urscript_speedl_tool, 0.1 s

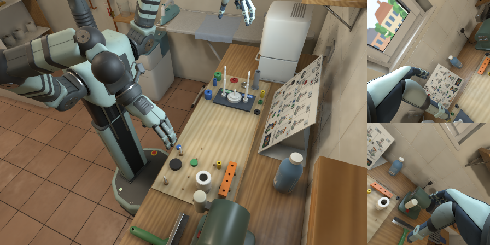R -110 465 383, 0 100 0, 81 0 -59, 81, tips 13 -10 103, 18 89 104, 3 90 105, -11 90 102. L 127 344 726, 0 100 0, -81 0 59, 81, tips 13 10 103, 20 -89 104, 5 -89 105, -8 -33 60. Base. Camera 883, -7 75 66, 100 9 0

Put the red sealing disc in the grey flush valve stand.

speedl(in_tool([0.000, 0.000, 0.000, 0.00, 0.00, 0.00]), a=5) # right
rq_move(0) # right
set_thumb([0.000, 0.000, 0.000]) # right
set_index([0.000, 0.000, 0.000]) # right
set_middle([0.000, 0.000, 0.000]) # right
set_ring([0.000, 0.000, 0.000]) # right
speedl(in_tool([-0.009, -0.004, 0.007, 0.00, 0.00, 0.00]), a=5) # left
rq_move(0) # left
set_thumb([0.000, 0.000, 0.000]) # left
set_index([0.005, 0.020, 0.005]) # left
set_middle([0.000, 0.010, 0.000]) # left
set_ring([0.000, -0.001, -0.016]) # left
set_base([0.000, 0.000, 0.00])
